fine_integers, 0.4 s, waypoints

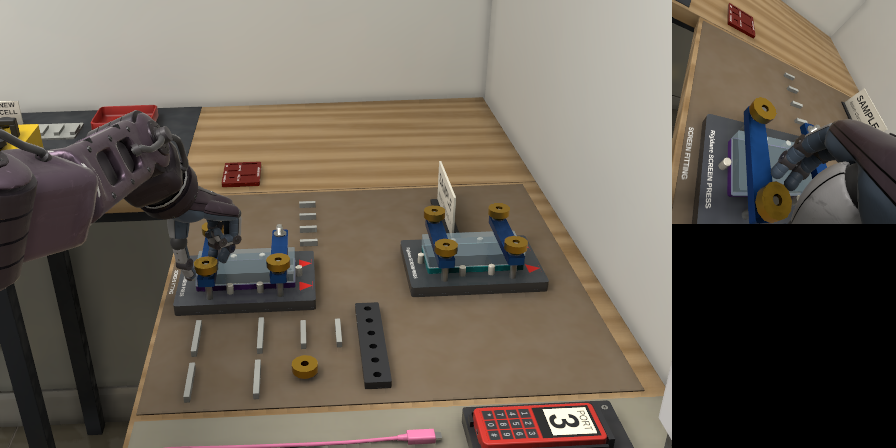R 372 -191 67, 0 0 -100, 85 53 0, 35, tips 12 15 104, 20 63 105, 5 63 105, -8 34 55, -18 33 50. Base. Camera 190 -968 537, 36 80 -48, 91 -42 -2
37201,-19095,6667,-15233,-27451,29,3522,1229,1547,10430,2049,6348,10546,478,6310,10503,-844,3430,5528,-1817,3296,4979,0,0,0

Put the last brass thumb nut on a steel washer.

38998,-24200,9265,-13009,-28572,19,3659,1229,1448,10430,2051,6427,10553,576,6407,10503,-846,3432,5543,-1768,3305,4906,19,4,-1
